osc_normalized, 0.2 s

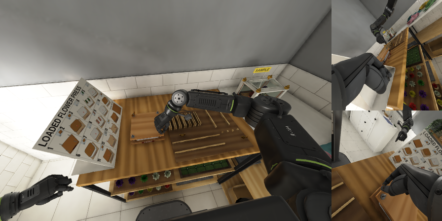R 440 -50 924, -1 -1 -100, -30 95 0, 0, tips 13 34 104, 14 45 105, 5 38 53, -9 35 47, -18 35 43. L 266 319 907, 20 -34 -92, -46 80 -39, 0, tips 17 -37 68, 15 -40 104, 5 -37 63, -9 -34 56, -19 -33 51. Base. Head -10 46. Camera 132 -13 1397, 69 -12 -72, -17 -99 0

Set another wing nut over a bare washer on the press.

[0.031, 0.271, -0.007, 0.001, -0.008, 0.061, 1.00, 0.000, 0.000, 0.000, 0.000, 0.000, 0.000, 0.000, 0.000, 0.000, 0.000, 0.000, 0.000, 0.000, 0.000, 0.000, 0.000, 0.000, 0.000, 0.000, 0.000, 0.000, 0.99, 0.000, 0.000, 0.000, 0.000, 0.000, 0.000, 0.000, 0.000, 0.000, 0.000, 0.000, 0.000, 0.000, 0.000, 0.000, 0.000, 0.000, 0.000, 0.000, 0.000]
